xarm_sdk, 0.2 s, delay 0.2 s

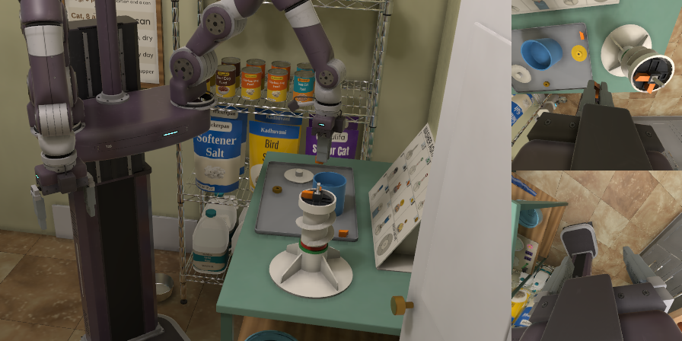R 320 -261 273, 0 0 -100, 0 -100 0, 94. L 383 396 285, -1 1 -100, 57 -82 -1, 11. Base. Camera 1468 -553 968, -74 50 -46, 55 84 3
right.set_servo_cartesian([320.3, -261.1, 273.0, 180.0, 0.1, 0.0])
right.set_gripper_position(850)
left.set_servo_cartesian([382.9, 395.8, 285.3, -179.3, 0.3, 35.1])
left.set_gripper_position(99)
base.move(0.0, 0.0, 0.0)

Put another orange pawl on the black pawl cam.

right.set_servo_cartesian([320.4, -261.1, 272.9, 180.0, 0.1, 0.0])
left.set_servo_cartesian([472.0, 347.3, 284.4, -180.2, 0.1, 42.7])
left.set_gripper_position(0)
